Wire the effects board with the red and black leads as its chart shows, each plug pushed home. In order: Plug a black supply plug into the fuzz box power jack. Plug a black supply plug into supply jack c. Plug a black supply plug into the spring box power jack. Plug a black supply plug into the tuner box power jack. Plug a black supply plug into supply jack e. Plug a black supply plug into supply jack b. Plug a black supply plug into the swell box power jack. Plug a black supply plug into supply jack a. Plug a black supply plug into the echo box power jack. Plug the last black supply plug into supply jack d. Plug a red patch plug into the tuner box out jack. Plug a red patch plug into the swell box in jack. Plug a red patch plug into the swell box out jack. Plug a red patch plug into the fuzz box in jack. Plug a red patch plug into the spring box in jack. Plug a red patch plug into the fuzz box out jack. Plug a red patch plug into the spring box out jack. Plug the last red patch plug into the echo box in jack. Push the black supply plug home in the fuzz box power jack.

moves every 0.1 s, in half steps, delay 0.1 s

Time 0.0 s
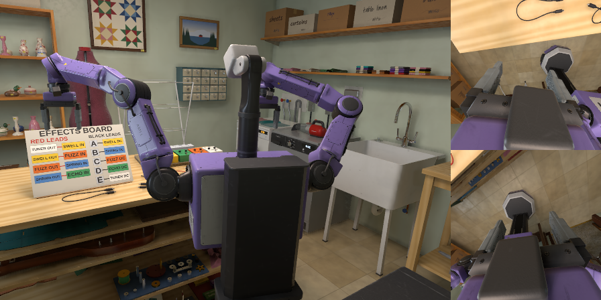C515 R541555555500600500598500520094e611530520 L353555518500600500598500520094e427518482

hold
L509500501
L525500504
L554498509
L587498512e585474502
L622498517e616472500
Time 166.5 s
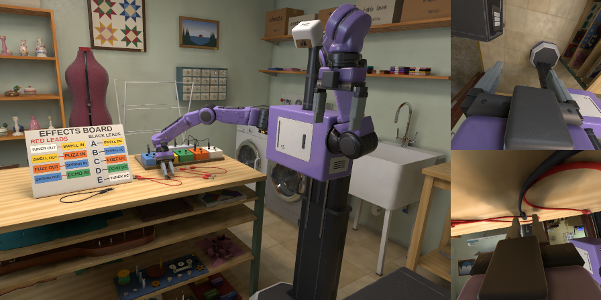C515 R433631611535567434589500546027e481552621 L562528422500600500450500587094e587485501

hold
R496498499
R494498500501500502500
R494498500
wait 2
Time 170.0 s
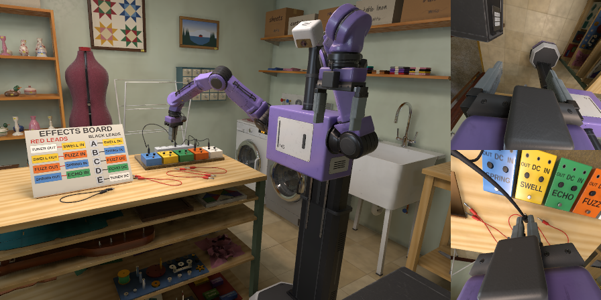C515 R430593658485598511562501578011e495507600 L563528422500600500450500587094e587485501

R472498652546542541500
R472502652545546537500
R473508643543544534500
R475514629539538527500e451584511
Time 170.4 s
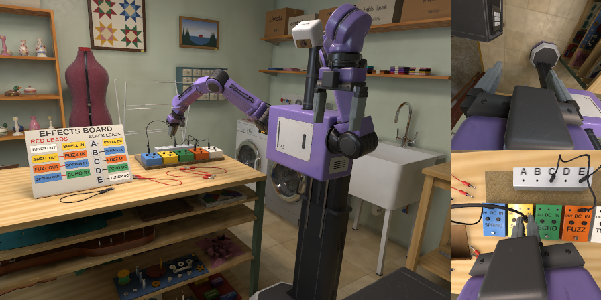C515 R424593683469587539579500562011e492511601 L562528422500600500451500587094e587485501

R476526608530528519500e456586520
R475538587521518512500e464584530
R478546565e475570538
R481546549
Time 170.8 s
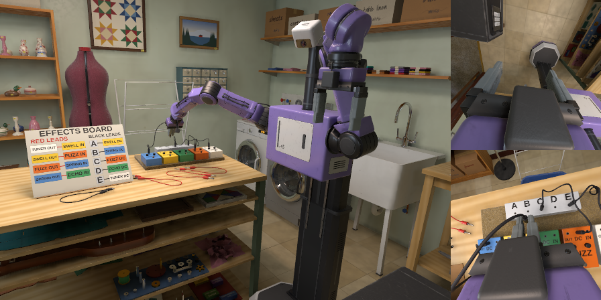C515 R420597700468575558588500548011e484525604 L562528422500600500450500587094e587485501

R486536532
R490526520501500502500
R493514511
hold
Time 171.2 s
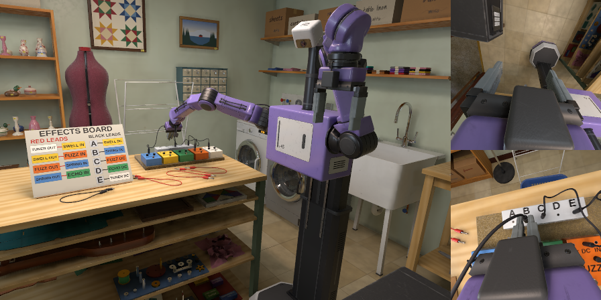C515 R418603706468574559588500548011e482533610 L562528422500600500450500587094e587485501

R498502501
hold
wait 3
R499510503
R498522507
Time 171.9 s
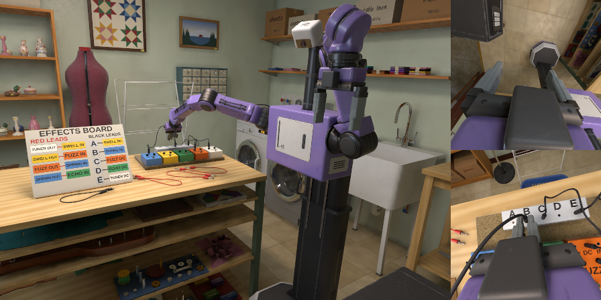C515 R417604706468574559588500548011e482534611 L562528422500600500450500587094e587485501

R495538510
R494548513
R494544508
R498534505
